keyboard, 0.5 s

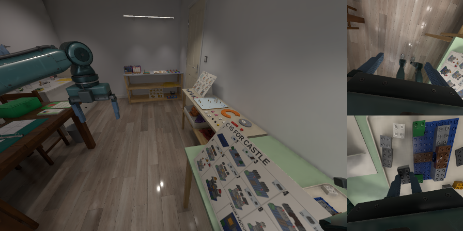R 495 472 108, 0 100 0, 97 0 26, 24. L -274 225 371, 0 100 0, 98 0 19, 110. Base. Camera 570, 0 51 86, 100 0 0

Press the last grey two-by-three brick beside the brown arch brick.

R> d71 w89 e5 x24
